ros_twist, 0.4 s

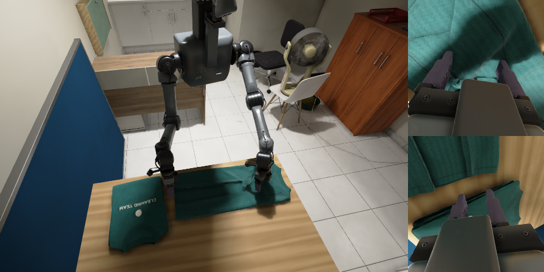R 600 -410 887, 37 -7 -93, 91 -16 38, 36. L 699 90 820, 18 9 -98, 46 -89 0, 80. Base. Camera 1085 -424 1838, -62 25 -75, 36 93 1

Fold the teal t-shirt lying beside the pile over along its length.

right_twist: {linear: {x: 0.000, y: 0.000, z: 0.000}, angular: {x: 0.00, y: 0.00, z: 0.00}}
right_gripper: {position: 0.036}
left_twist: {linear: {x: -0.018, y: -0.011, z: -0.005}, angular: {x: 0.02, y: -0.01, z: 0.00}}
left_gripper: {position: 0.080}
cmd_vel: {linear: {x: 0.000, y: 0.000}, angular: {z: 0.000}}
